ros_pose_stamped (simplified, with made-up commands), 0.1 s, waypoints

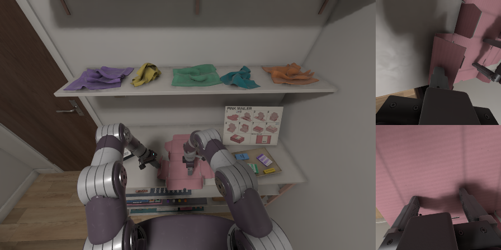R 484 -20 15, 0 -1 -100, 100 1 0, 86. L 466 186 70, -6 -46 -89, 0 -89 46, 0. Base. Camera 21 0 858, 72 -1 -70, -1 -100 0
right_pose: {position: {x: 0.4836, y: -0.0205, z: 0.0148}, orientation: {x: 0.703, y: 0.711, z: -0.002, w: 0.001}}
right_gripper: {position: 0.0858}
left_pose: {position: {x: 0.4665, y: 0.1862, z: 0.0695}, orientation: {x: 0.971, y: -0.007, z: -0.030, w: 0.237}}
left_gripper: {position: 0.0000}
base: {forward: 0.0000, left: 0.0000, turn_left: 0.000}

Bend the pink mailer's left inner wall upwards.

right_pose: {position: {x: 0.4830, y: -0.0208, z: 0.0071}, orientation: {x: 0.706, y: 0.708, z: -0.006, w: 0.002}}
right_gripper: {position: 0.0860}
left_pose: {position: {x: 0.4678, y: 0.1854, z: 0.0692}, orientation: {x: 0.970, y: -0.007, z: -0.031, w: 0.240}}
base: {forward: 0.0003, left: 0.0001, turn_left: 0.000}
